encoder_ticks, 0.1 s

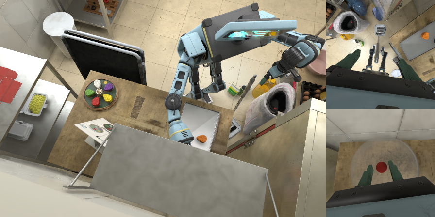R joints 111 46 -80 45 -115 58 30, 729 -571 891, 50 -27 -82, -45 -89 2, 44. L joints 147 14 -72 83 -63 116 -100, 430 40 1203, 0 0 -100, 0 -100 0, 110. Torso joints 373. Base. Camera 721 -720 2247, -32 15 -94, 38 92 1
3310,2577,1142,2558,744,2706,2387,44,3722,2203,1234,2996,1326,3364,915,110,373,0,0,2048

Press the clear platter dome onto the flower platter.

3295,2574,1142,2552,743,2690,2391,44,3722,2203,1234,2996,1326,3364,915,110,373,0,0,2048
